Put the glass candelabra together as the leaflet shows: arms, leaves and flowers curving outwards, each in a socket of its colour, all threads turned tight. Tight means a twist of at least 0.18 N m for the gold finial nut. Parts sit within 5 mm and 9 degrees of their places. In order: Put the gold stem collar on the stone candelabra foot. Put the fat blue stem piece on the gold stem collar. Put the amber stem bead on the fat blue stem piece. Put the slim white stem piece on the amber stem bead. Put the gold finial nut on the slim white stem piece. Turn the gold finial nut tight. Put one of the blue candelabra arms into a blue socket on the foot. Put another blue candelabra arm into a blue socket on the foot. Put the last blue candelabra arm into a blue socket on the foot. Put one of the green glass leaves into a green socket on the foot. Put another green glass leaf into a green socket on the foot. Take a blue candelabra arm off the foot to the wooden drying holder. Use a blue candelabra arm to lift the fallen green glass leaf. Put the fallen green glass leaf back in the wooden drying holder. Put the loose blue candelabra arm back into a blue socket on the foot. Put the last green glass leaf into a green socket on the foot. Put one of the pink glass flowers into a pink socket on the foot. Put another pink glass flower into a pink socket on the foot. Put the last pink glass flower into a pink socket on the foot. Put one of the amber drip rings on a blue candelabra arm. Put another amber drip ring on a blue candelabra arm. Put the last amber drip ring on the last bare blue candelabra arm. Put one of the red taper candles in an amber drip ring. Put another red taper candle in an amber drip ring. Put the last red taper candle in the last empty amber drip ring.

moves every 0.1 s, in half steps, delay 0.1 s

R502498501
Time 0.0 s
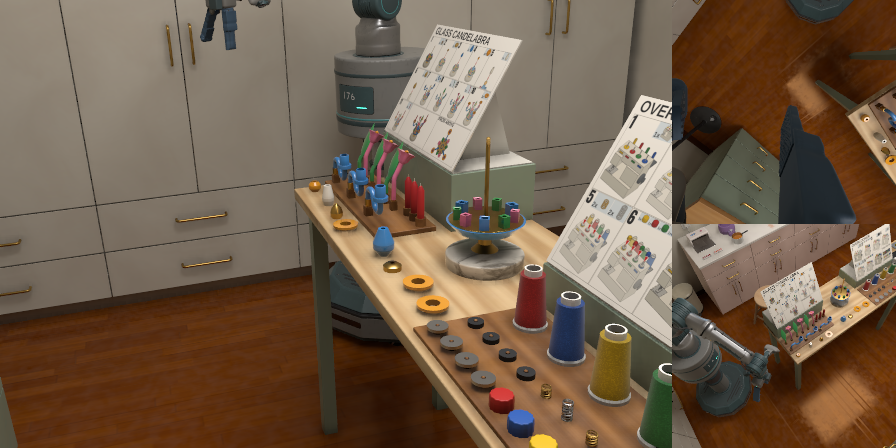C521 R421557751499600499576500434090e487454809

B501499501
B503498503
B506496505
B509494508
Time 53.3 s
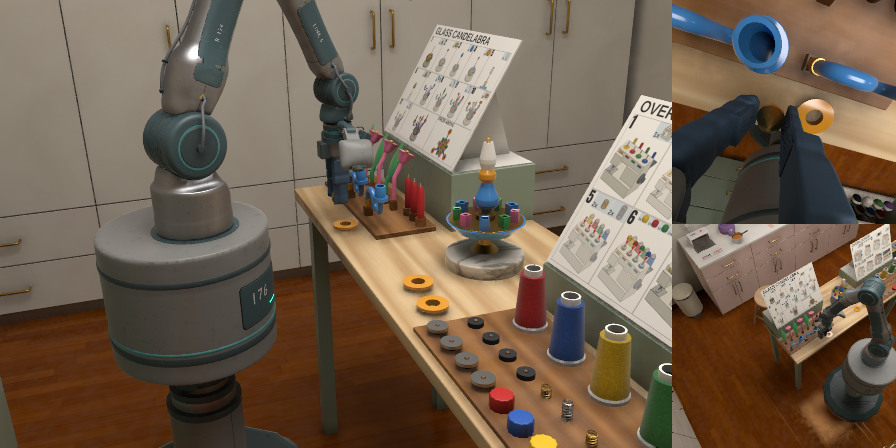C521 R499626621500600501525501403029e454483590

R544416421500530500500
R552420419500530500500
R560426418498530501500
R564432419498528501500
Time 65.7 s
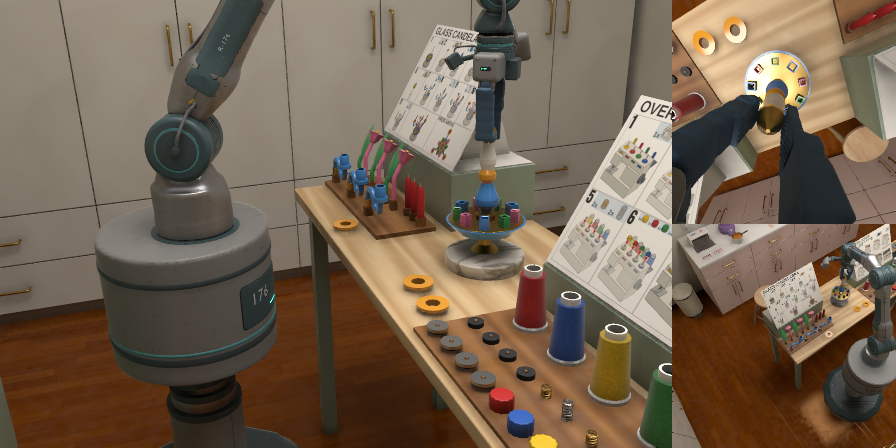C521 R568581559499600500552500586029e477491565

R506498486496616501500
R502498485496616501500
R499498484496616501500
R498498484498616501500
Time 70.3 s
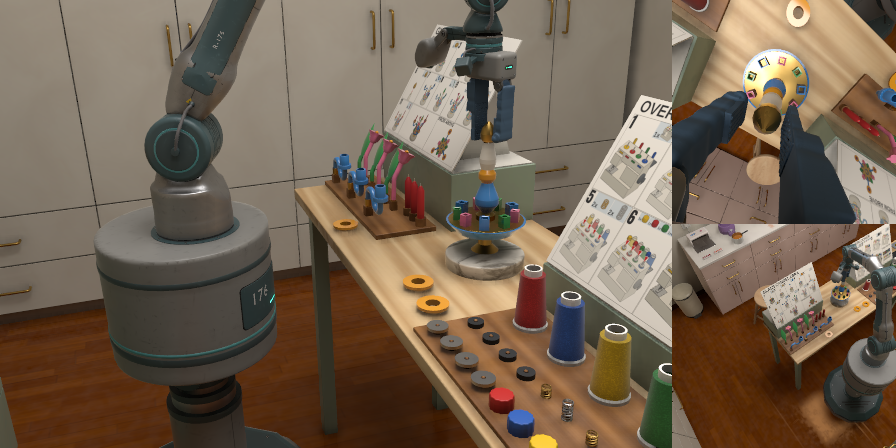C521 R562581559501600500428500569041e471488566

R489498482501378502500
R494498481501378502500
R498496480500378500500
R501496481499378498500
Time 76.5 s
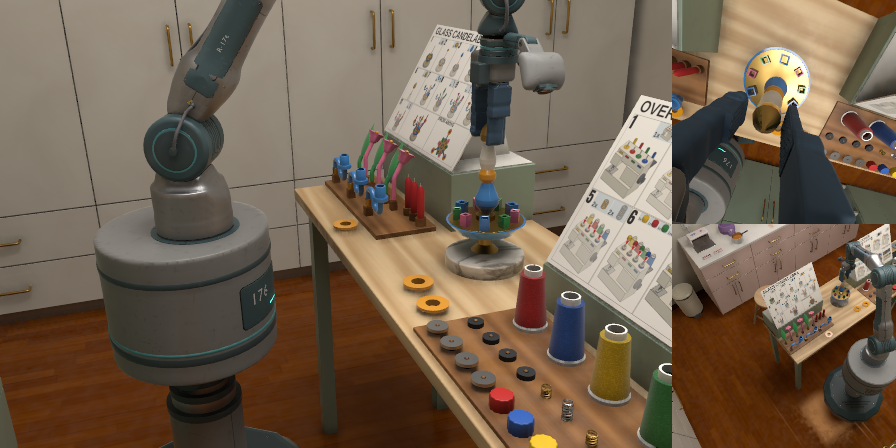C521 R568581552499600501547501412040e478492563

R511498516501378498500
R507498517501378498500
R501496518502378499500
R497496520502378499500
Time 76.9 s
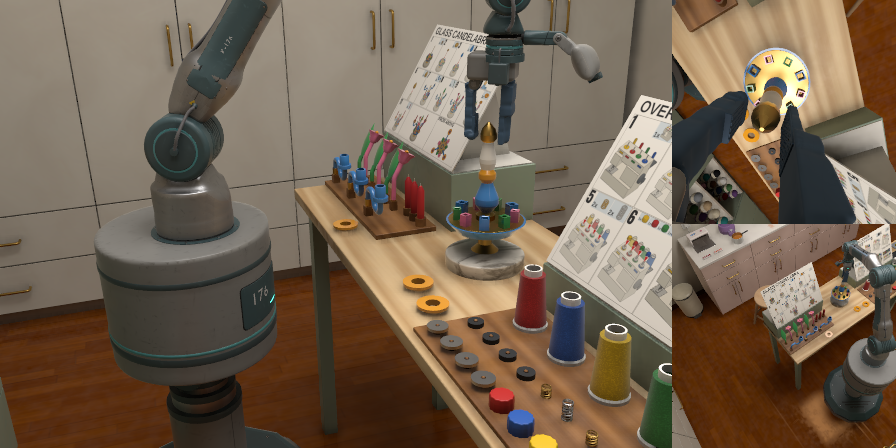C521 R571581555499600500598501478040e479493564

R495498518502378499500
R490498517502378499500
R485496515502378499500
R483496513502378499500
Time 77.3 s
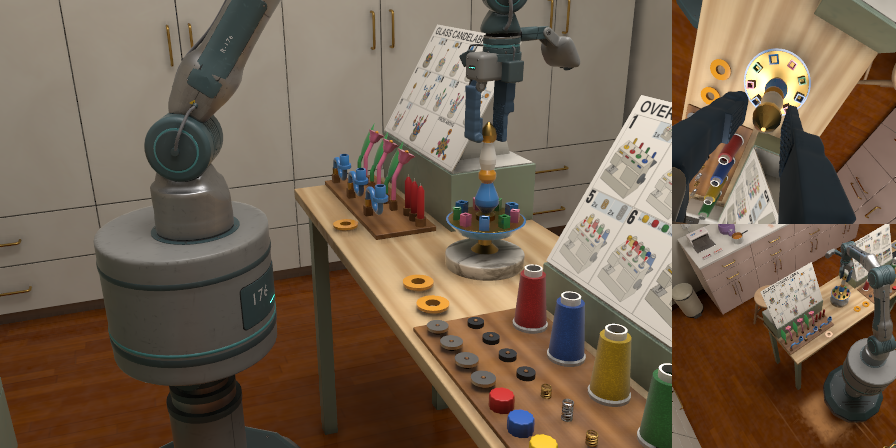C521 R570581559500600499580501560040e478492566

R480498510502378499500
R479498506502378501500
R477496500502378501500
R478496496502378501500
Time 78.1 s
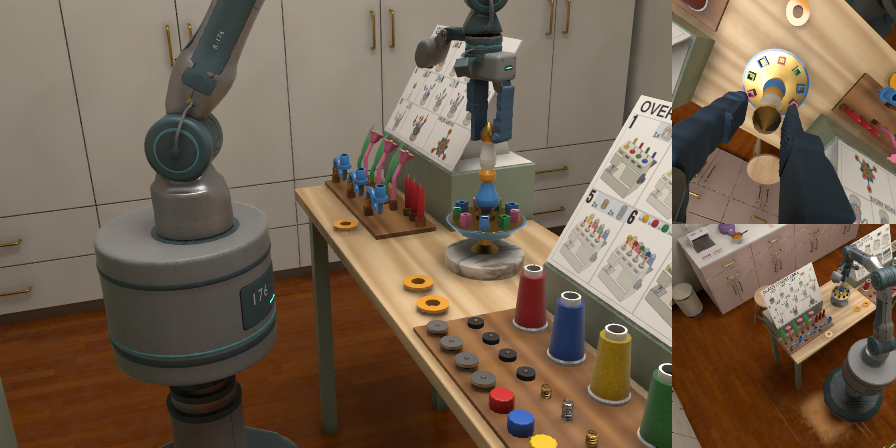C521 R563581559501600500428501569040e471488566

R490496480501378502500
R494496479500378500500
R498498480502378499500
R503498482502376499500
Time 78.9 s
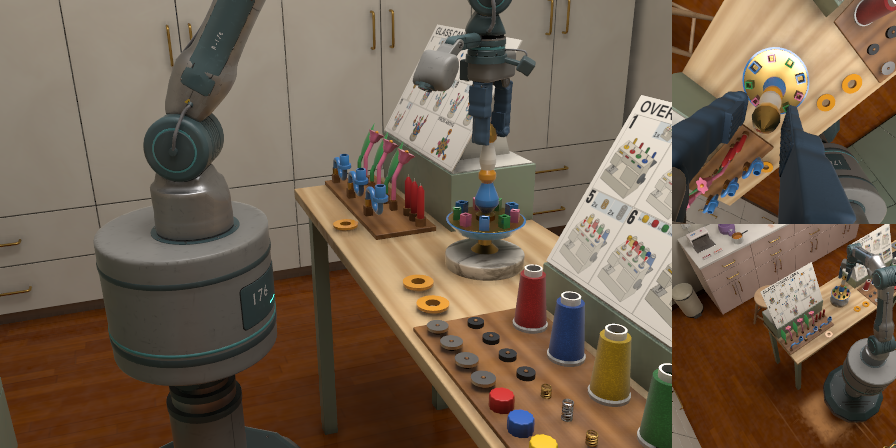C521 R563581552500600501439501421040e473489563

R504496501500460500460
hold
R498498501499496498500
hold
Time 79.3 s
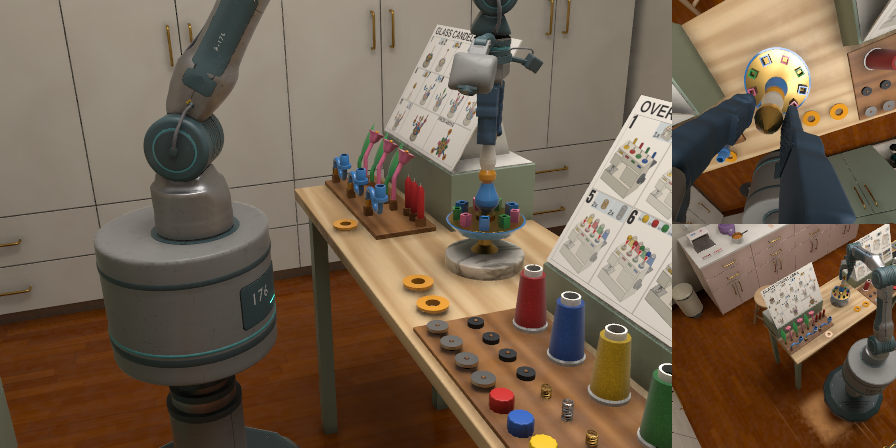C521 R565581553499600501461501408029e474490563

R495498497500504500500
R494498500500522500500
R492498502500548500500
R489498505498580501500
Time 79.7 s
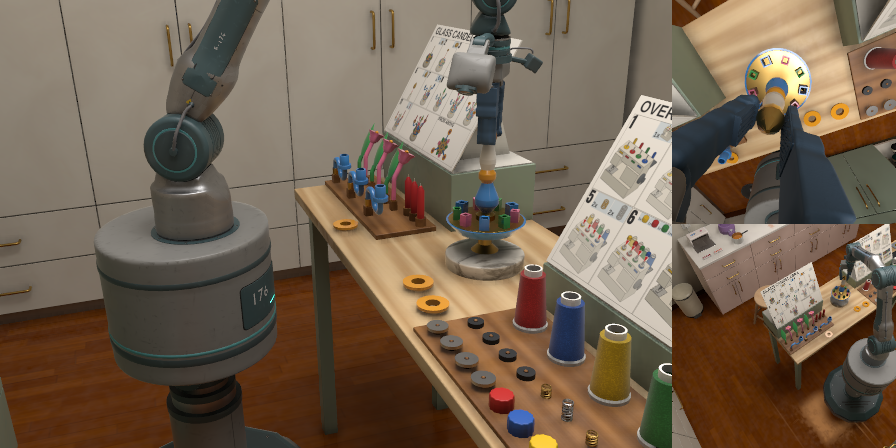C521 R564581553500600501453501412029e473489563

R488498508498604501500
R488498510498614501500
R491498511501616502500
R493498512501616502500
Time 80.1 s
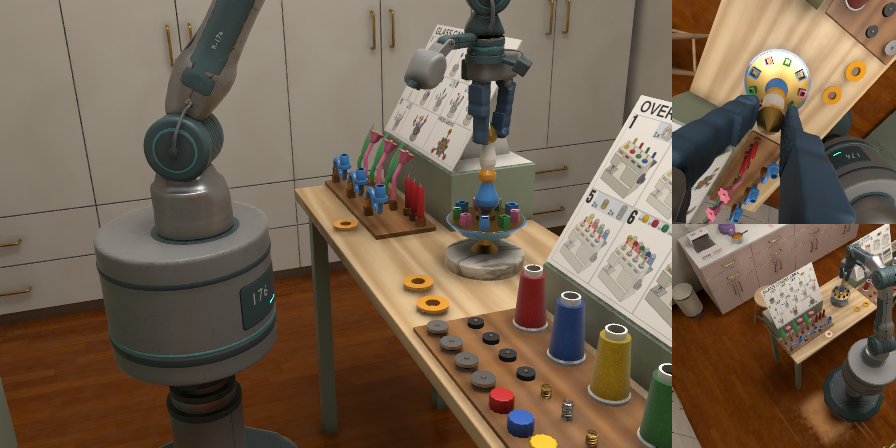C521 R563581555501600500410501456029e472488564

R498498513501616502500
R499498513500616500500
R501498512500618500500
R505498511500618500500
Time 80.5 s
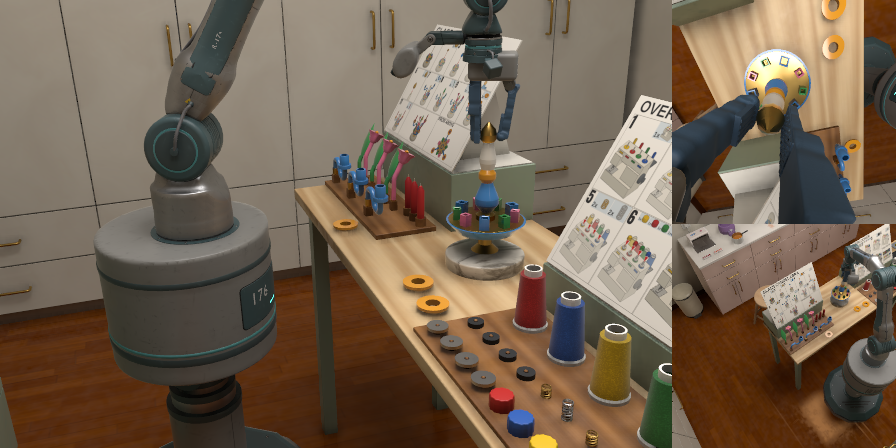C521 R563581557501600500406501535029e472488565

R507498509500616500500
R510498505500616500500
R511498503500616500500
R511498501499616498500
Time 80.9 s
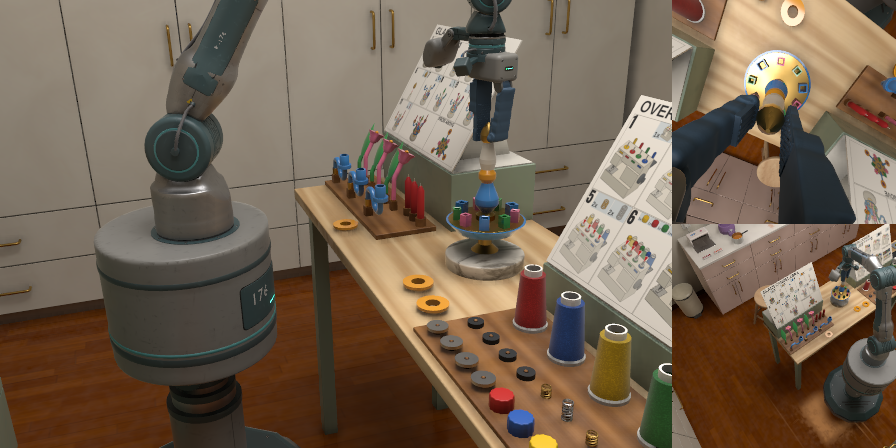C521 R565581560499600500472500596029e475490566

R512498497499616498500
R511498495498618499500
R510498491498618499500
R507498490498616499500
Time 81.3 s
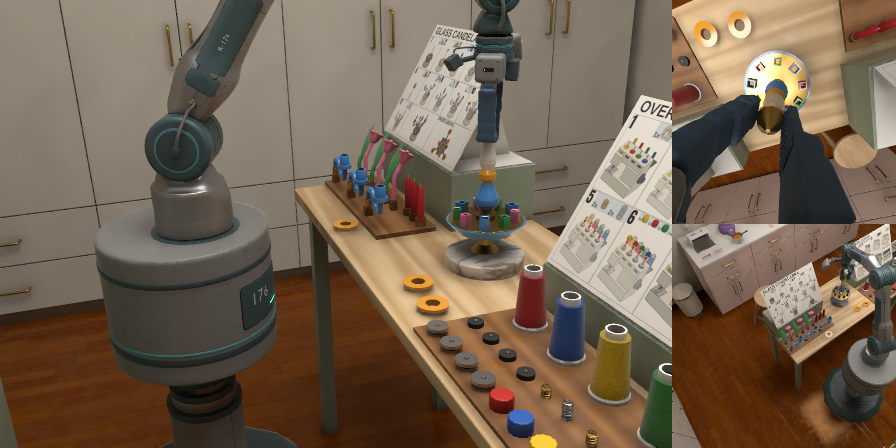C521 R568581559499600500552500586029e477491565

R506498486496616499500
R504498484496616499500
R501498483496616501500
R498496484498616501500
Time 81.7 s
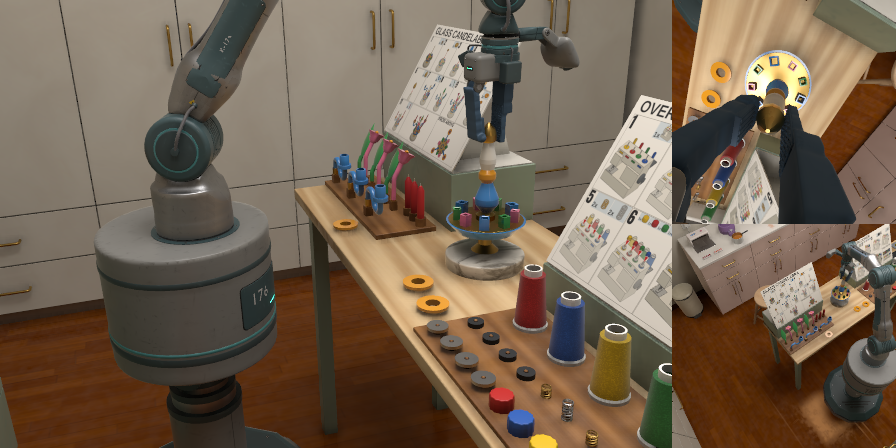C521 R570581557500600501598500521029e478492564

R495496483498616501500
R492496486496616501500
R490496486497616503500
R486496487499616502500
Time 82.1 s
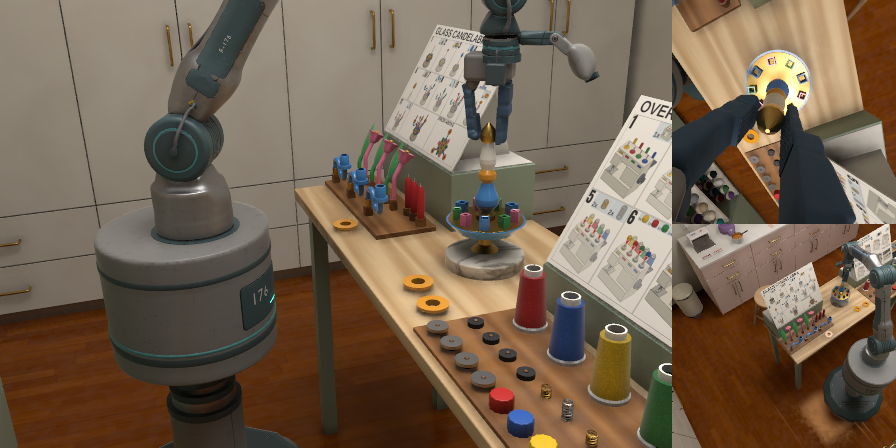C521 R569581554500600500582500442029e477492563

R485496490498612501500
R486496494498594501500
R488496495499570502500
R493496498499538502500
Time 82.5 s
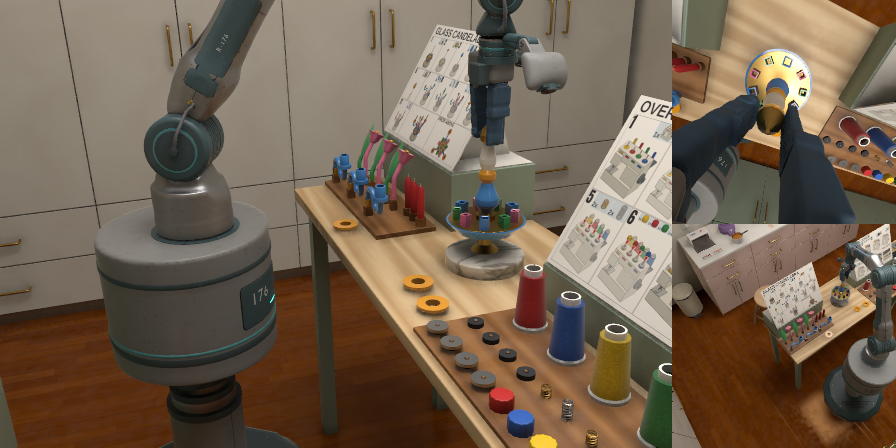C521 R567581553500600501523501403029e476491563

hold
hold
hold
R498496499499500498512
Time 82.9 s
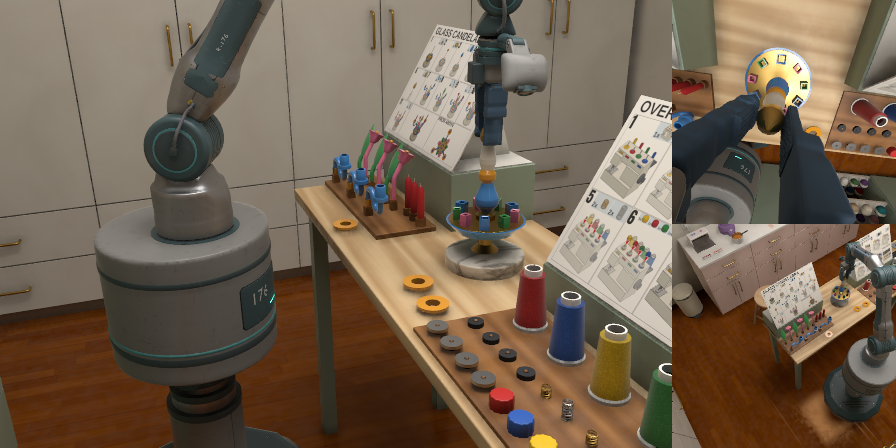C521 R567581553499600500512500401029e476491563

hold
hold
hold
R499498498500490500500
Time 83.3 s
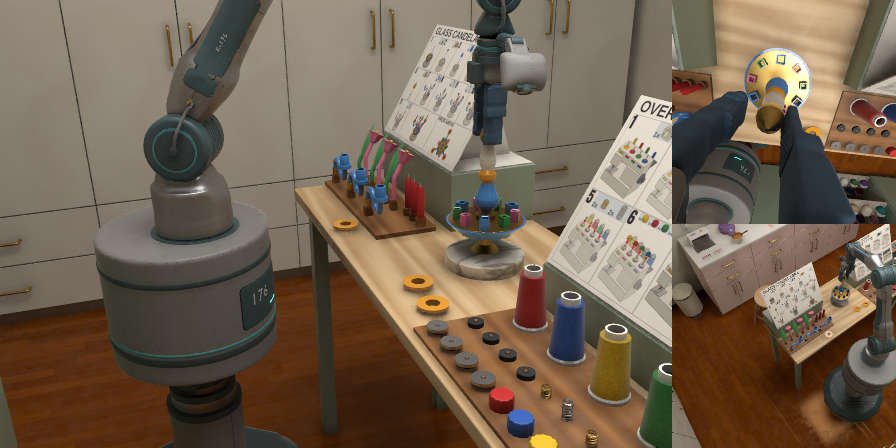C521 R567581553500600500512500401041e476490563

R501498496500474500500
R507498494502446499500
R511498501502416499500
R512498507502394499500
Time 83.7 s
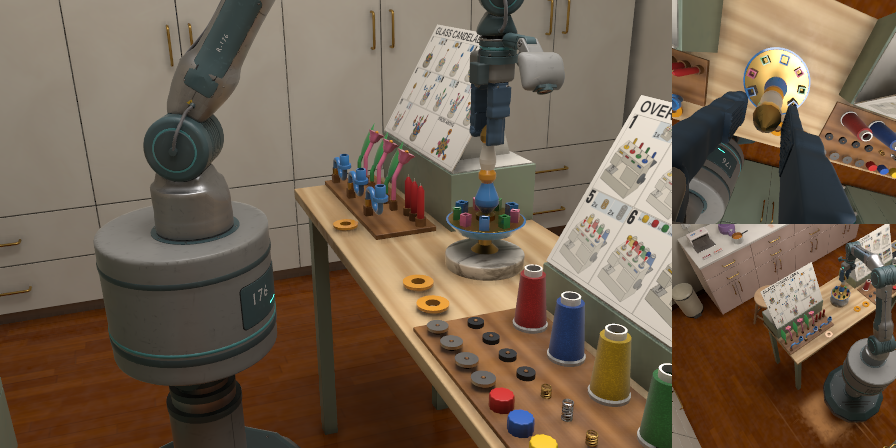C521 R568581552500600501546501411041e477491563

R512498513500386500500
R508498514500386500500
R505498517502386499500
R501496516502386499500
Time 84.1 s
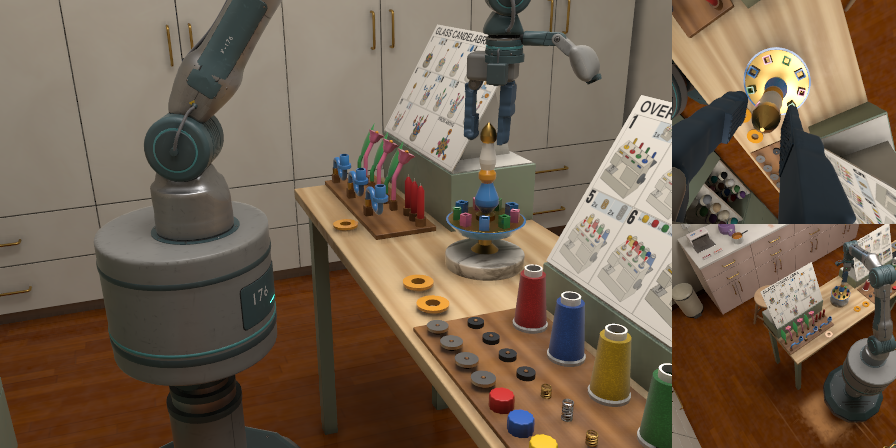C521 R570581555499600500596501471041e479493564

R497496518502386499500
R494496516502388499500
R490498515502388499500
R487498514502386499500
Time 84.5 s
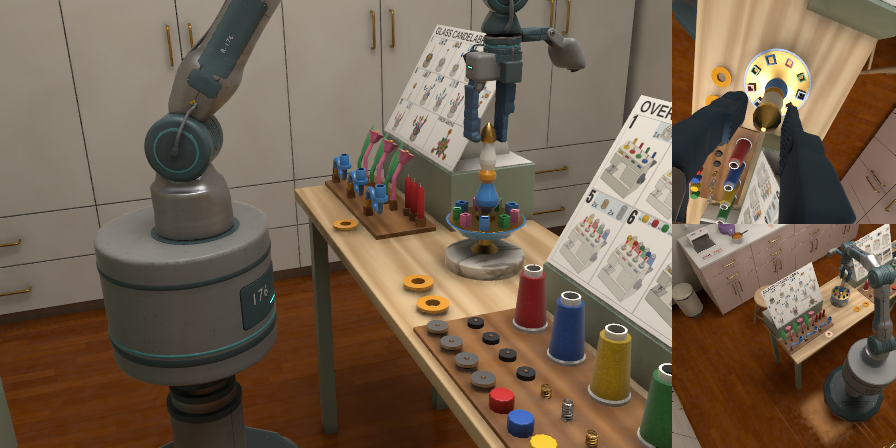C521 R570581558499600499587501549041e478492565

R485498513502386499500
R482498509502386501500
R481496506502388501500
R480496502502388501500
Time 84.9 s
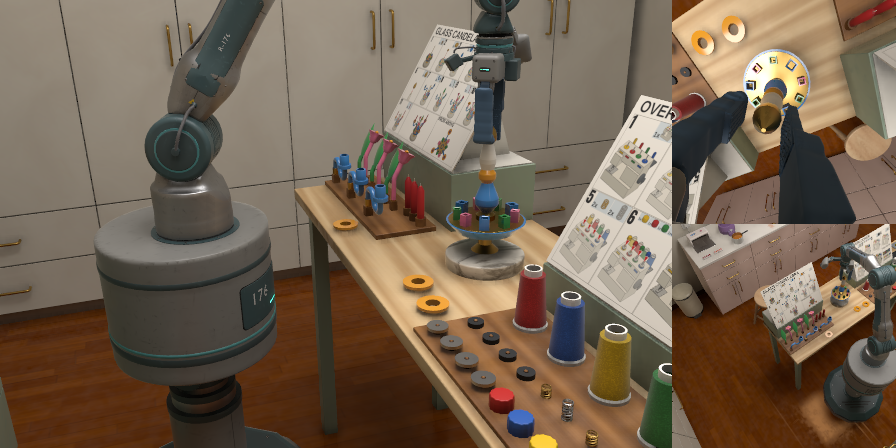C521 R567581561500600499525501597041e476490566

R479496500502386499500
R480498495502386499500
R481498491502386499500
R484498488501392502500
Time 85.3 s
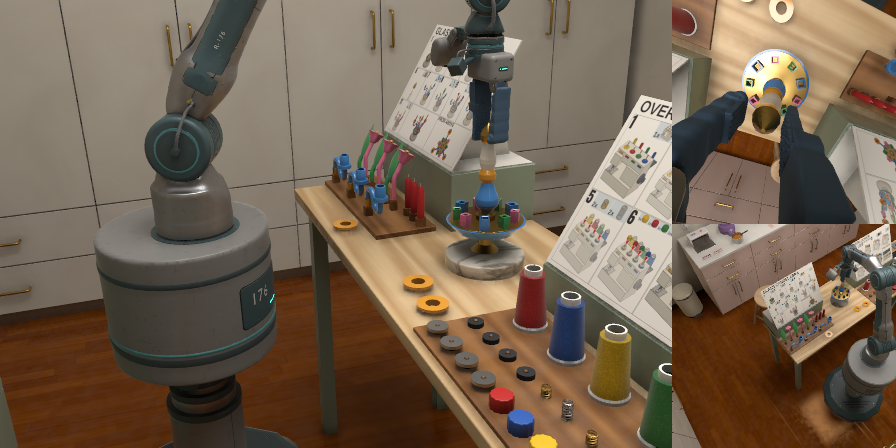C521 R563581560501600500448500585041e472488566

R490498486501398502500
R494498487500418500500
R497498490500446500500
R496496495500474500460
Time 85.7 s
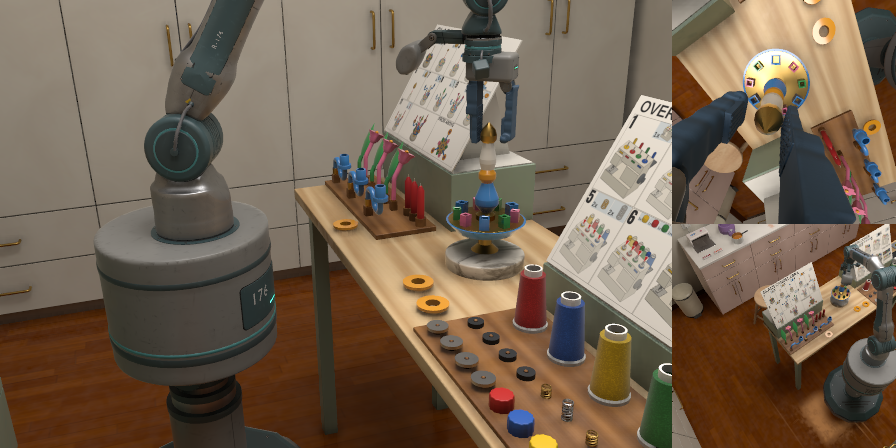C521 R562581558500600500410500543041e471488565

R499496498500490500500
hold
R498498499
hold
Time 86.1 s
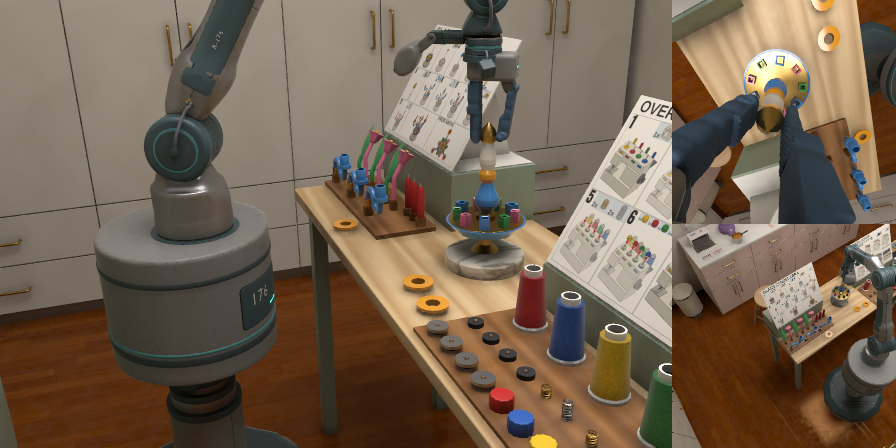C521 R563581557500600500408500538029e472488565

hold
R498498501500512500500
R499498504498534501500
R502498506498562501500
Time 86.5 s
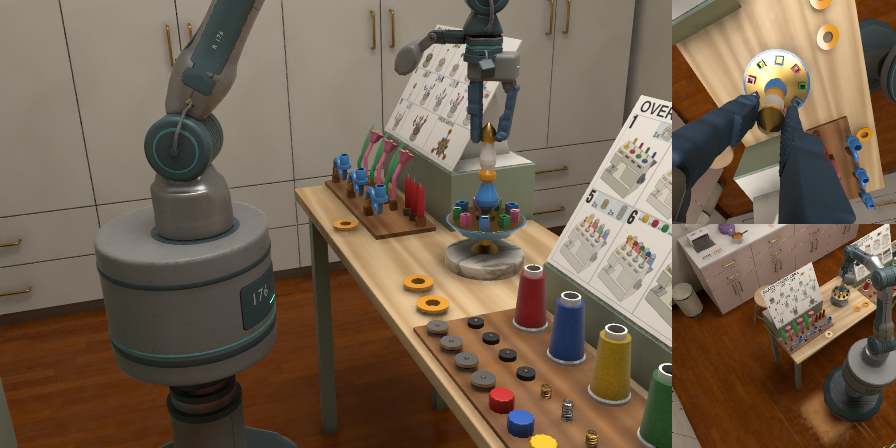C521 R563581558500600500412500548029e472488565

R504498507499590498500
R509498508499606498500
R510498505499612498500
R511498503498612499500
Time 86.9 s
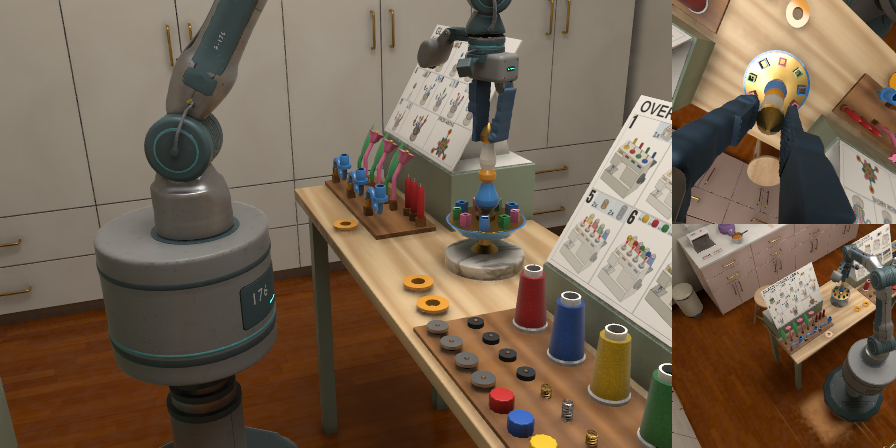C521 R564581560499600500463499593029e474489566

R513498501498612499500
R512498497498612499500
R511498495498612499500
R510498491496612499500
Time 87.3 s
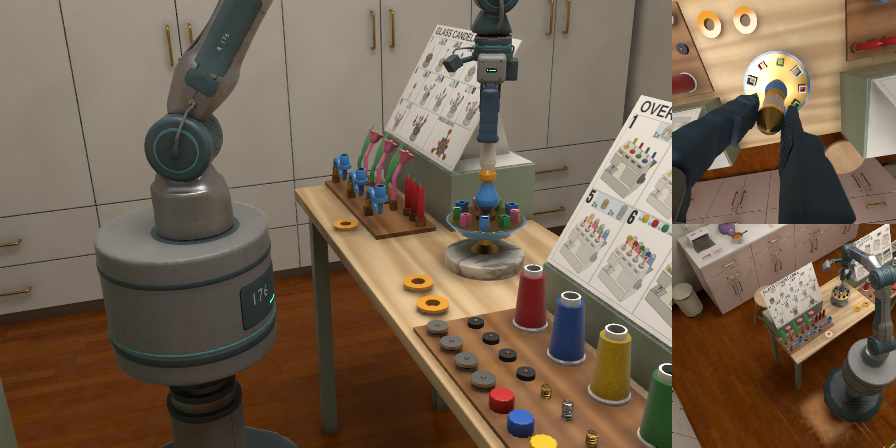C521 R567581560499600501540499592029e476491565

R509498489496612499500
R507498488496612499500
R504498484496612501500
R501498483496614501500
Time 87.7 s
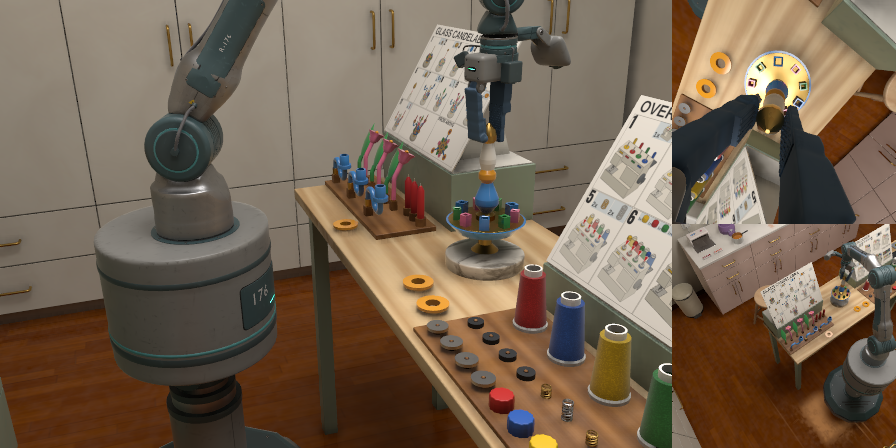C521 R569581558500600501593500536029e478492565

R499498482498614501500
R496498485498602501500
R493498490498582501500
R494496495498552501500
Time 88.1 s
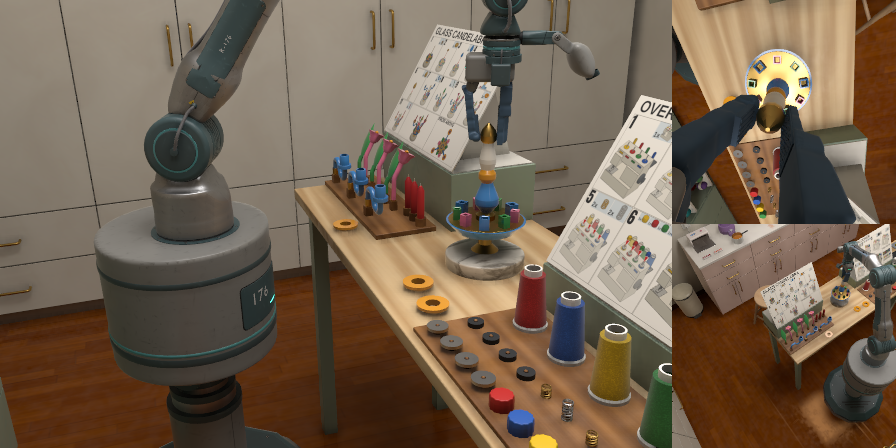C521 R569582555500600500595500468028e478492564

R495494497498526501500
hold
hold
hold
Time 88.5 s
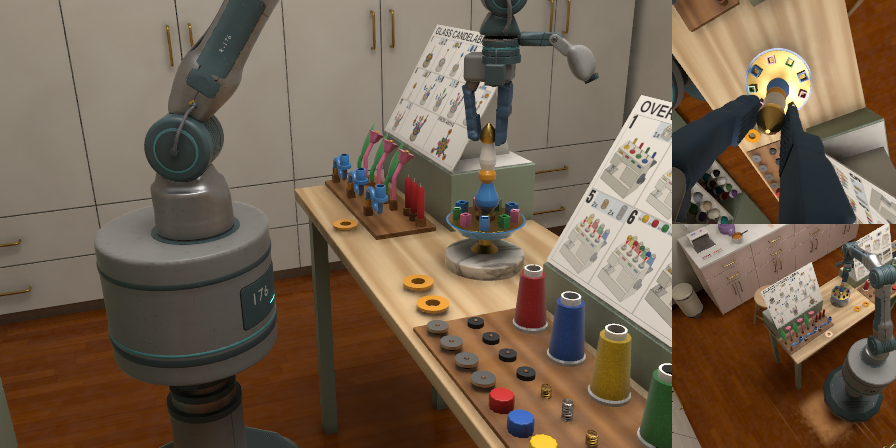C521 R569582555500600500591500458028e478492564

hold
R498494499502502499510
hold
hold
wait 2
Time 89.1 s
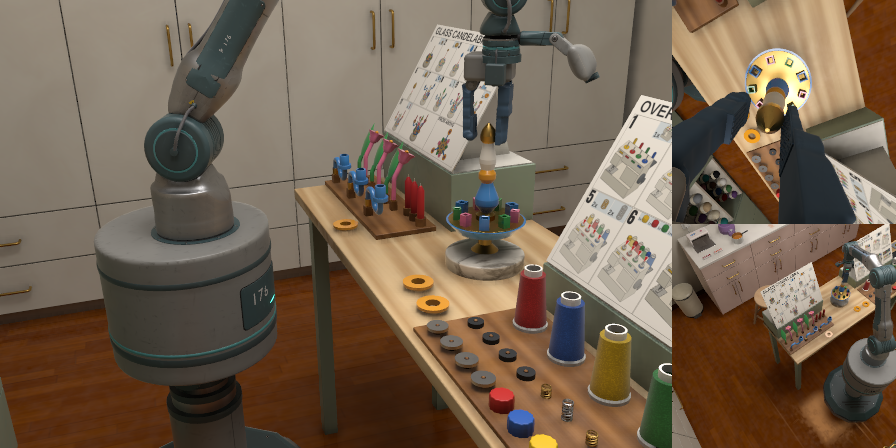C521 R569581555500600500591500458038e478492564

R496498501
hold
R500488500
R502474499500498500500
R503452503500488500500
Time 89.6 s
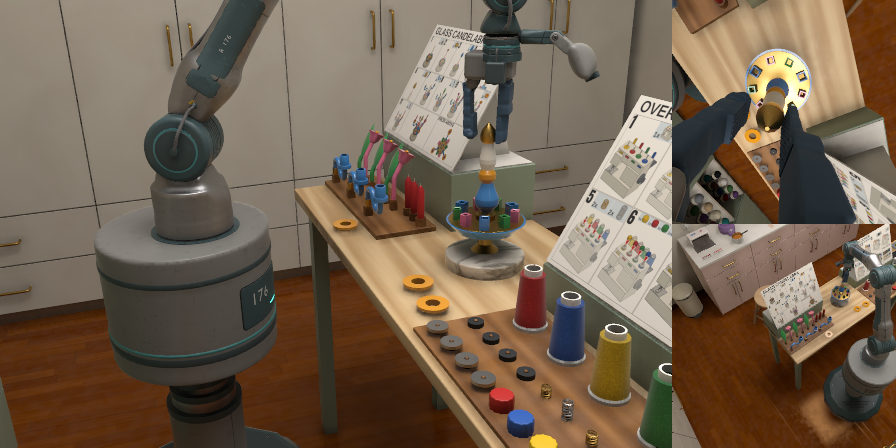C521 R570579555500600500591500458038e478492564

R500440508498476499500
R499448517498460499500
R495466526499448496500
R492482531499438496500
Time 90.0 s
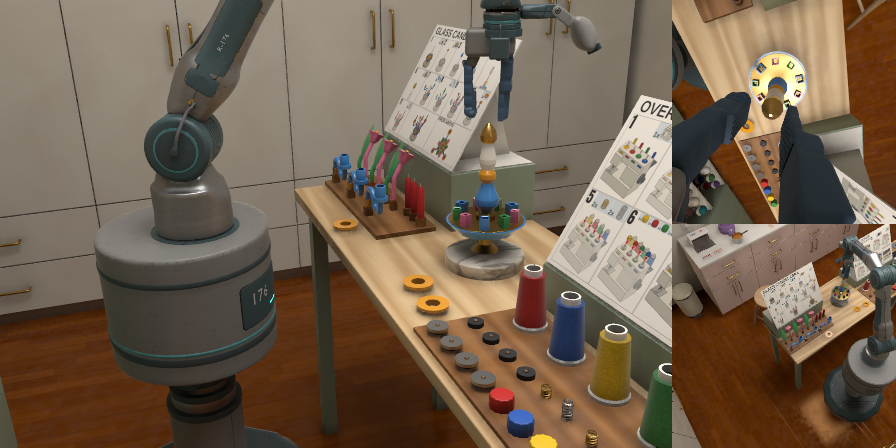C521 R570570558501600499598499482038e475490565

R485490534501432496500
R478500540501422498500
R469508544501414498500
R458518550501410498500
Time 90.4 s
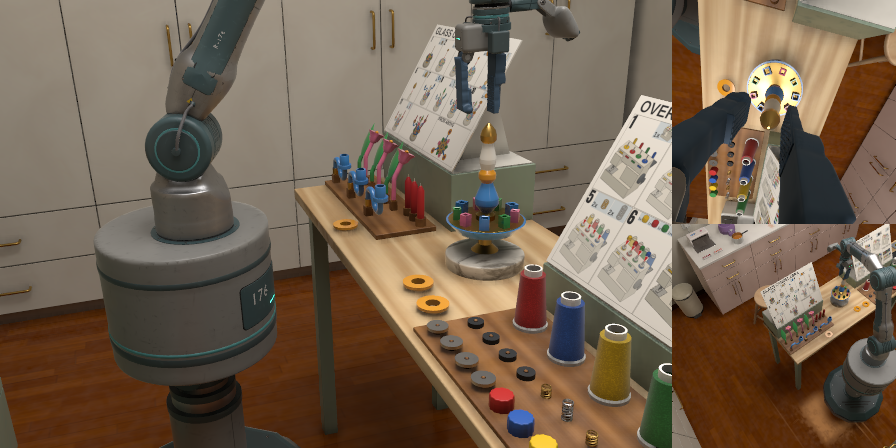C521 R567569565503600500596497527038e472488567

R450524552502408499500
R444532551502408499500
R440538553502408501491
R434542552501408502500
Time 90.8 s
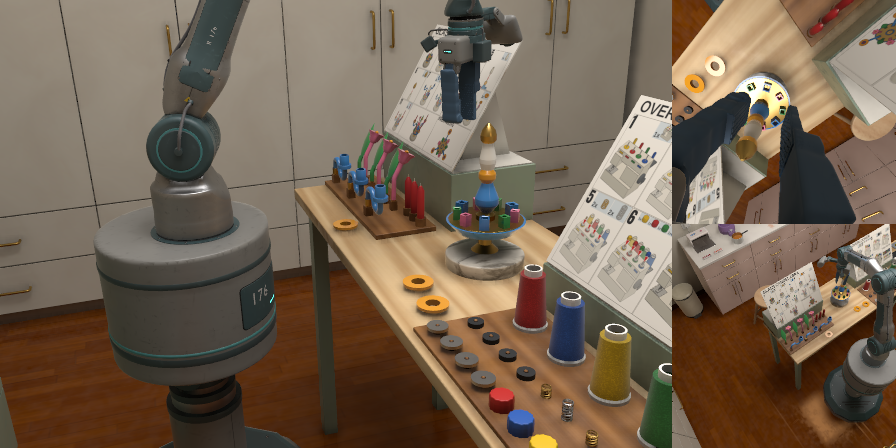C521 R556577577504600502553496585038e463484571

R432544555501406502500
R432546555501406502500
R432546555501408502500
R432548555501408502500
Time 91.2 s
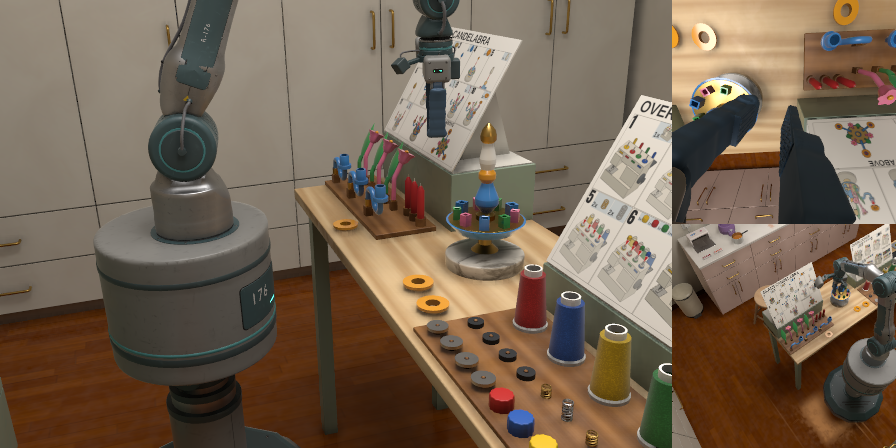C521 R543586588501600503490497599029e457482574

R433548557501408502500
R437546558500406500500
R440544559500406500500
R442544558500408500500
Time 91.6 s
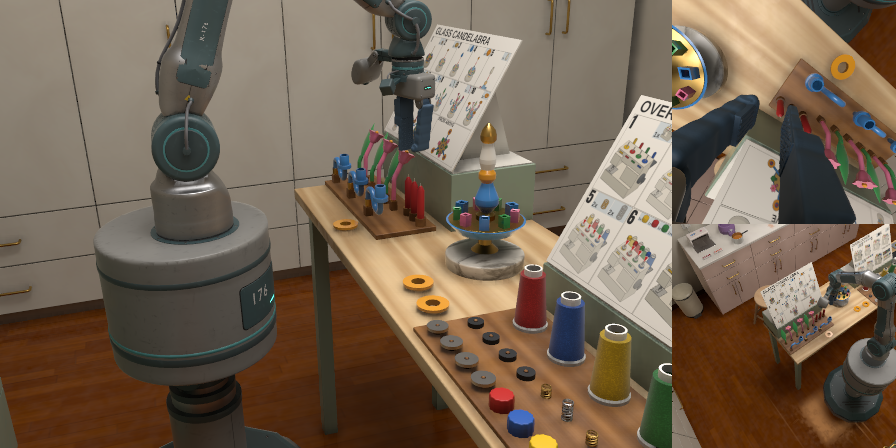C521 R532595599500600502437499578029e454481576

R445544555500408500500
R447542555500408500500
R449540554500410500500
R454536549500416500500
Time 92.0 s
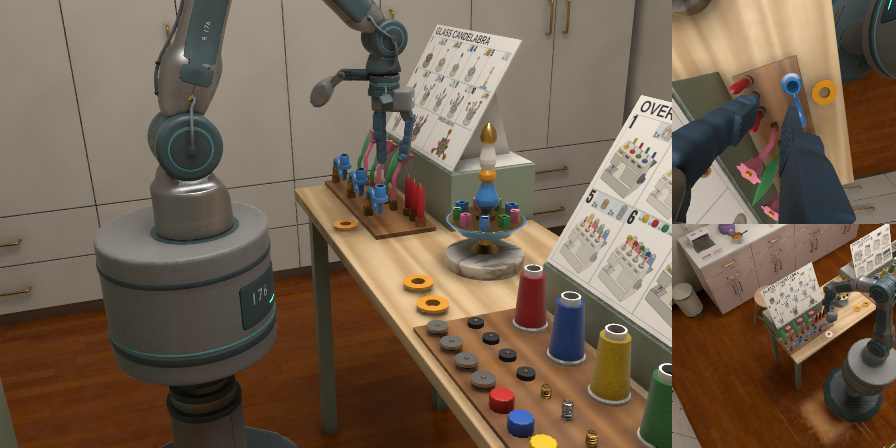C521 R520606612500600500401500515029e453481582

R459530539500428500500
R470520525502446499500
R478512517502464501500
R490504507
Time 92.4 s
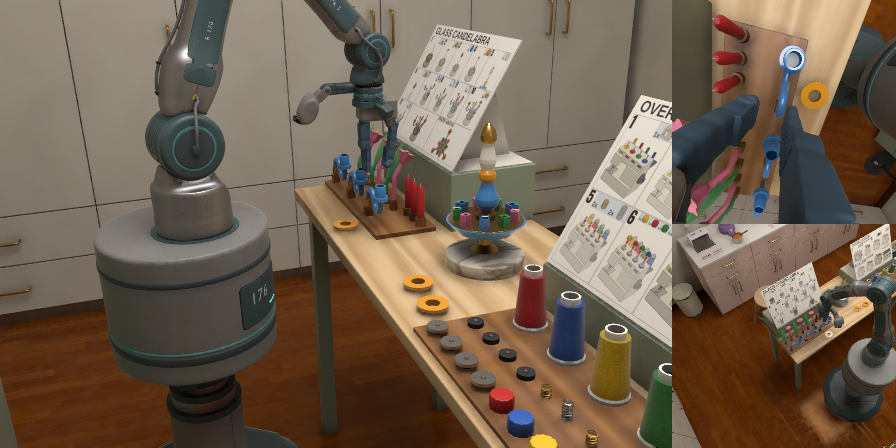C521 R514611618500600500403500474029e453482585

R494500502500496500500
R498498499500500500500
hold
hold
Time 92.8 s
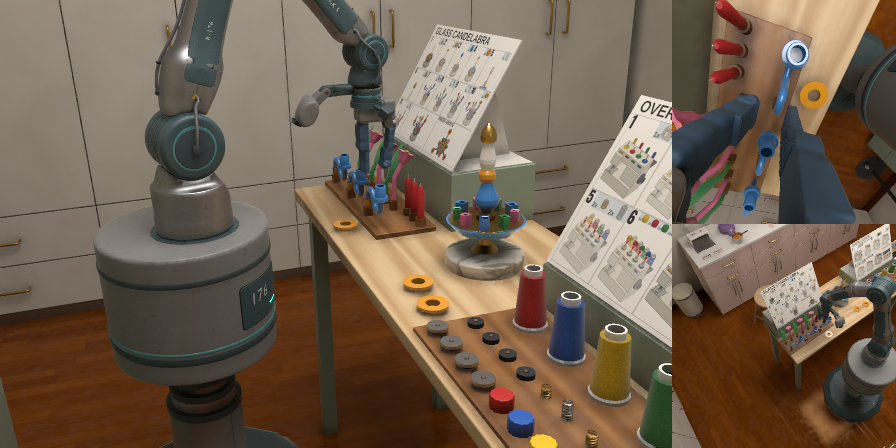C521 R514611619500600500404500472029e453482585

R498512499500500500494
R495528497
R495546497
R495552497
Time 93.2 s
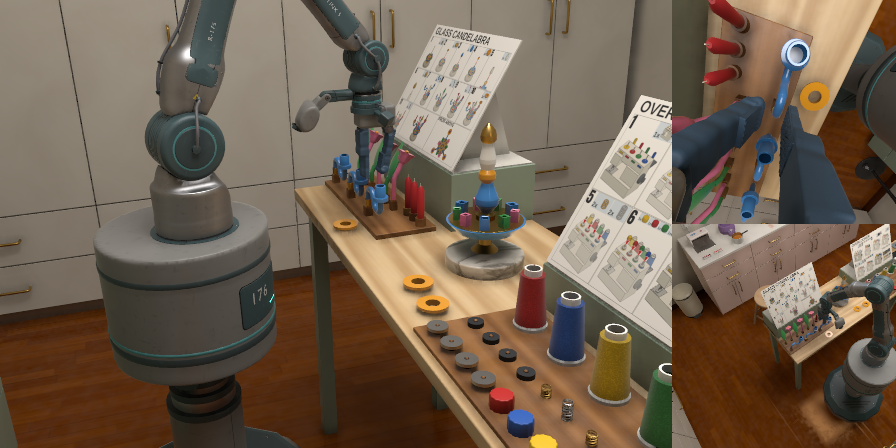C521 R513617619499600500404499472023e456483587

R495548497
R497536497
R498526499
R499520498
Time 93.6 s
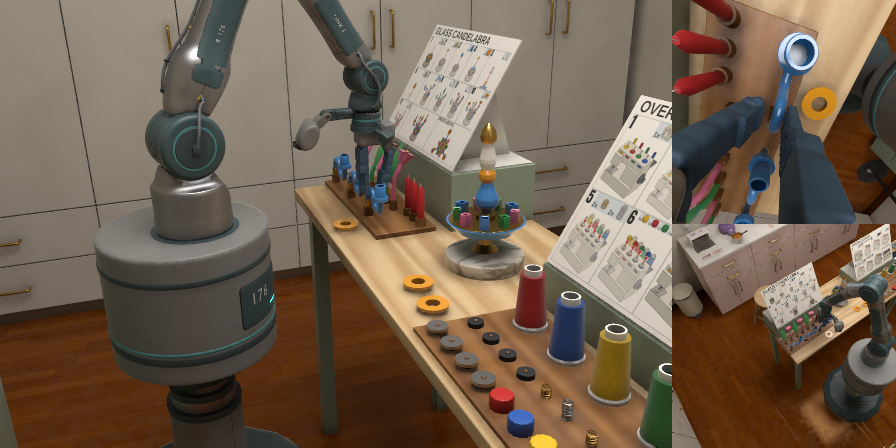C521 R513626618499600500404499472023e462486590

R500510500
R500502500499500498483
hold
hold
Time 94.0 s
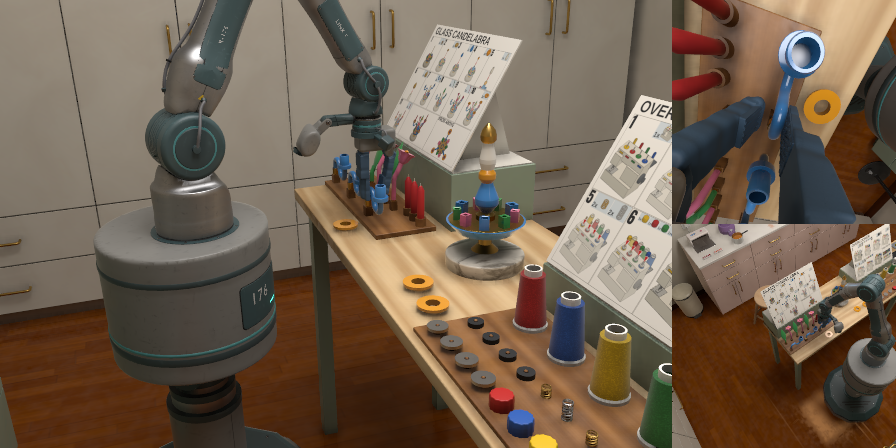C521 R513627618500600500404500472022e463487591

R498496499
hold
R498494499498500499500
R498490501493500498500
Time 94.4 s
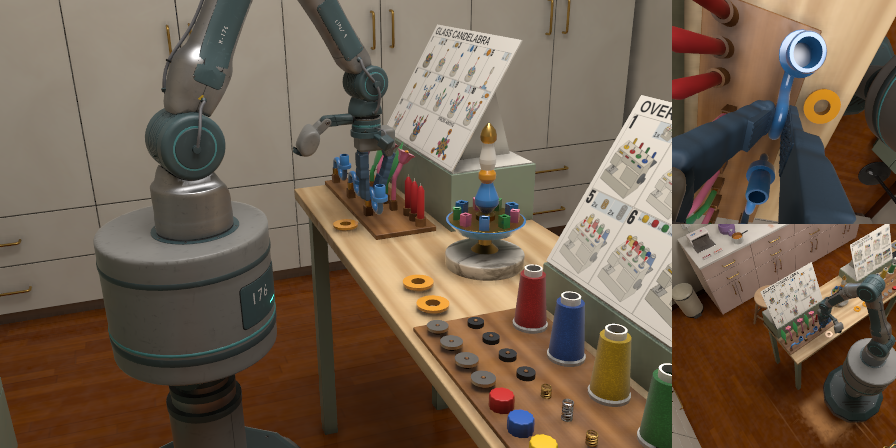C521 R513627619500600499404500472012e463487591

R498480501
R498468501496500499500
R498454499
R500446494
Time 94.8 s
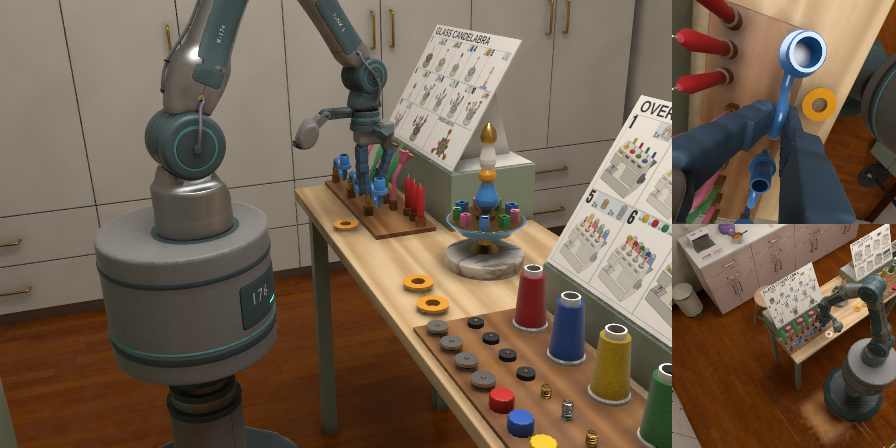C521 R513622619501600495404500472012e459485590

R512450469500506500500
R525458441500512500500
R539464410500520500500
R546466391500522500500
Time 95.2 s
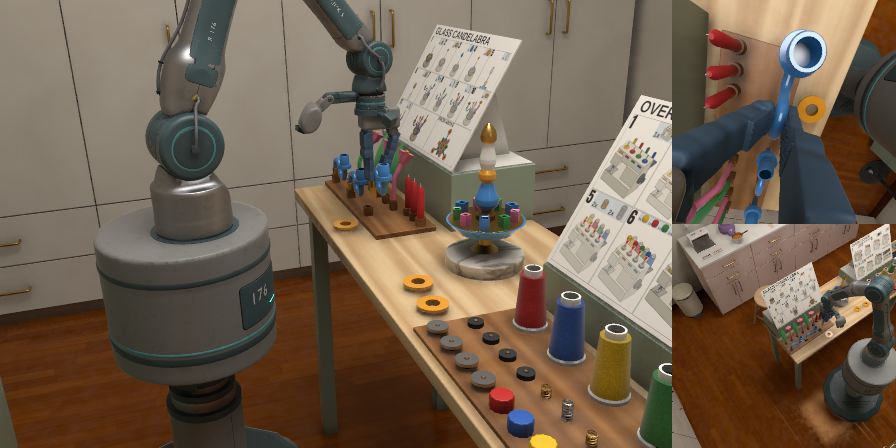C521 R517614611500600496403499477012e456483585

R549466382500524500500
R549464380499524498500
R549460382498524499500
R549458382498522499500
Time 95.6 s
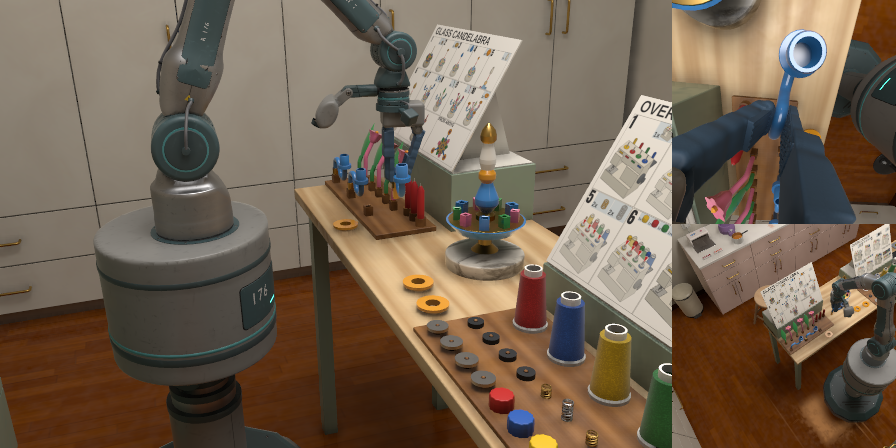C521 R528606584500600498400499496012e456482574

R551458381498522499500
R551458381499524498500
R554462383499526498500
R557468386499526498500
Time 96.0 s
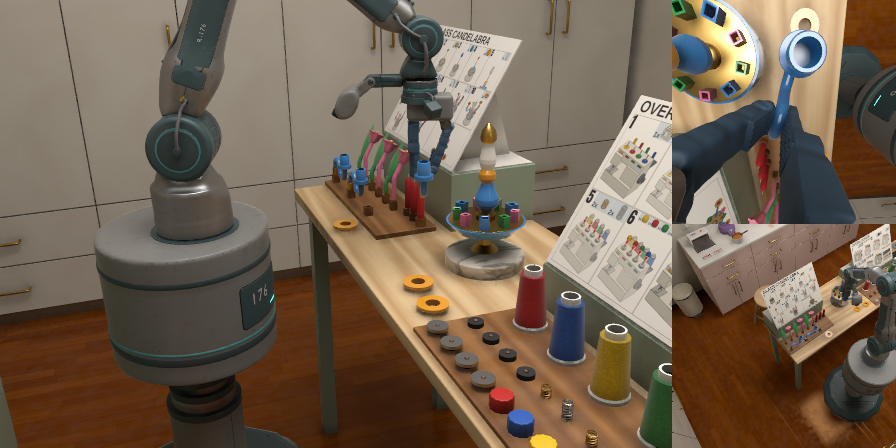C521 R539598561500600498401500513012e459483567

R561482401498522499500
R565496423496516499500
R557508452494508500500
R543510477
